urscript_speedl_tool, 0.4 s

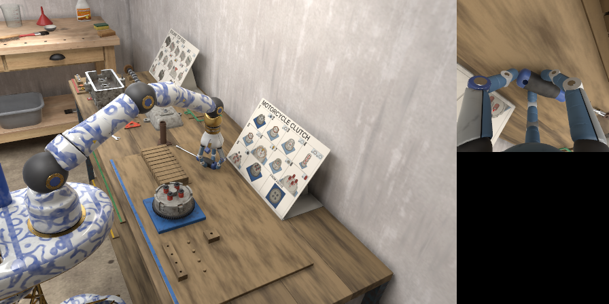R -7 883 1239, 1 100 0, -77 1 64, 41, tips 0 -36 147, 23 11 150, -22 11 149. Base. Camera 919, 4 56 83, 100 -7 0

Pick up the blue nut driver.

speedl(in_tool([-0.001, 0.007, -0.083, 0.00, 0.00, 0.00]), a=5)
rq_move(208)
set_thumb([0.000, 0.000, 0.000])
set_index([0.000, 0.000, 0.000])
set_middle([0.000, 0.000, 0.000])
set_base([0.000, 0.000, 0.000])
